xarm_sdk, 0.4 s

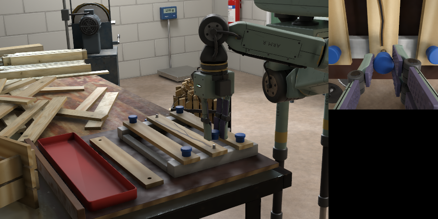R 607 160 97, 1 0 -100, -100 0 -1, 24. Camera 1198 1013 474, -45 -84 -29, -88 48 -4
arm.set_servo_cartesian([607.0, 160.4, 97.3, -179.6, 0.2, -90.2])
arm.set_gripper_position(172)

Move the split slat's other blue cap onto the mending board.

arm.set_servo_cartesian([607.3, 216.4, 65.9, -179.6, 0.3, -90.1])
arm.set_gripper_position(0)
